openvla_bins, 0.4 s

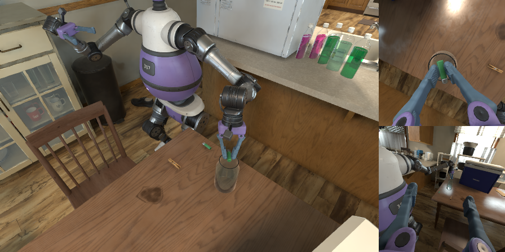R -485 -416 977, 89 35 -30, -46 68 -56, 100. L 141 100 749, 0 91 41, -100 -3 6, 11. Camera 1546, -2 -73 -68

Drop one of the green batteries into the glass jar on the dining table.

128 128 128 128 128 128 255 129 144 141 128 128 128 68
